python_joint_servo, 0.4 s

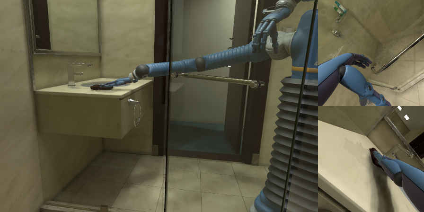R joints 39 75 -34 81 30 -50 63, 753 -882 727, 23 -22 -95, 69 -65 31, 31, tips 62 120 84, 27 161 111, 4 173 118, -19 163 112. L joints 117 27 -86 128 74 -96 100, 534 -44 1018, 0 0 -100, -100 0 0, 116, tips 15 27 139, 23 -111 142, 6 -111 142, -10 -112 137. Torso joints 236. Camera 1354 408 976, -57 -79 -21, -81 58 2
right.servo_j([0.675, 1.307, -0.591, 1.422, 0.520, -0.873, 1.105])
right.gripper.move(0.031)
right.move_thumb(0.062, 0.120, 0.084)
right.move_index(0.027, 0.161, 0.111)
right.move_middle(0.004, 0.173, 0.118)
right.move_ring(-0.019, 0.163, 0.112)
left.servo_j([2.049, 0.471, -1.505, 2.236, 1.299, -1.680, 1.743])
left.gripper.move(0.116)
left.move_thumb(0.015, 0.027, 0.139)
left.move_index(0.023, -0.111, 0.142)
left.move_middle(0.006, -0.111, 0.142)
left.move_ring(-0.010, -0.112, 0.137)
torso.move(0.236)

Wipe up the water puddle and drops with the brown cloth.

right.servo_j([0.827, 1.173, -0.600, 1.189, 0.568, -0.831, 0.877])
right.gripper.move(0.029)
right.move_thumb(0.063, 0.120, 0.084)
right.move_index(0.027, 0.159, 0.113)
right.move_middle(0.006, 0.171, 0.119)
right.move_ring(-0.019, 0.162, 0.113)
